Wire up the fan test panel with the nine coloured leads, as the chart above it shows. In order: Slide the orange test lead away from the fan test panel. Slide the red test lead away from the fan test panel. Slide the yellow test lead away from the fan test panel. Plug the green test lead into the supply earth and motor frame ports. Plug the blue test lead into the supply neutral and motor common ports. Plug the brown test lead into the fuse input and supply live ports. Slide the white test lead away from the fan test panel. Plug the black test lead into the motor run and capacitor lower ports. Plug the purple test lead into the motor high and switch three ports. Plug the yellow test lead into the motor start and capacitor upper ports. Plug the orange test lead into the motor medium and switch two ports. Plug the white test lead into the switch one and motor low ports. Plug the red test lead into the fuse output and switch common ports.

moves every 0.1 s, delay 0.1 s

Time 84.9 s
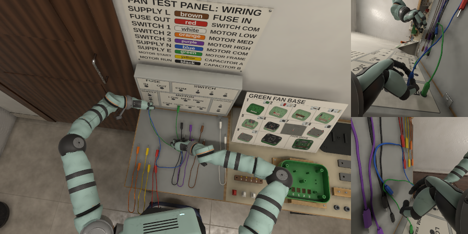C569 R503772324496577564400500494010t515524591i515556592m505536563e594721272 L467764367542581540410534525000t520468589i516451592m505462553e407699298

Lt500484490i503518488
Lt500483489
L499499500
L500499497t499484490
L500498495
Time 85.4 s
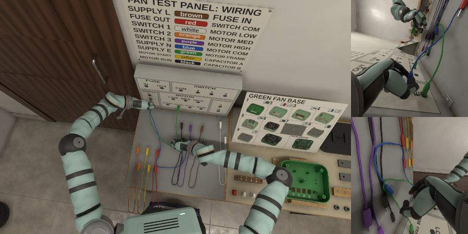C569 R503773325496577564400500494010t515524591i515556592m505536563e594721272 L467764367542581541409534525000t521467588i515451592m505462553e407699298

L500497493t498487493i503515491m500500499
Lt497492496i502512494
L500498497t497494497i502509495
L501499498
Li499511493
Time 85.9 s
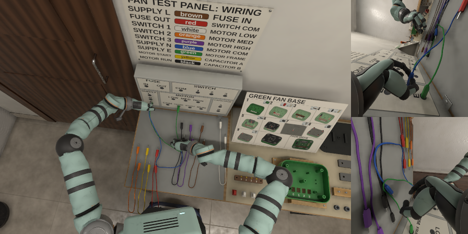C569 R503772325496577564400500494010t515524591i515556592m505536563e594721272 L467764366542581541409534525000t520468589i518450593m505462552e406698297

Lt500492496i500510494
hold
hold
hold
L500498499
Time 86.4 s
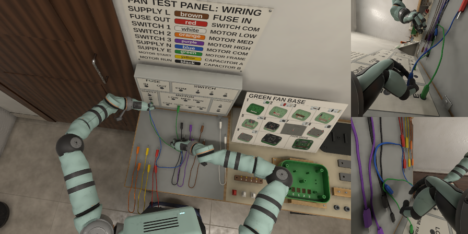C569 R503773325496577564400500494010t515524591i515556592m505536563e594721272 L467764366542581540409534525000t520468589i515451592m505462552e406698297

L500498501
L501498502
L501498503
L501498503
L501498503
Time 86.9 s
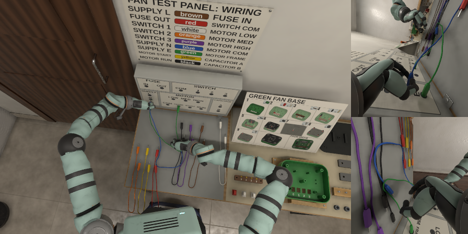C569 R503773325496577564400500494010t515524591i515556592m505536563e594721272 L467764367542581540409534525000t520468589i515451592m505462552e407699298

hold
L500498500t500491496
Lt500489494i503511493m500500501
Lt500488493i503513492
L500499500i501514491
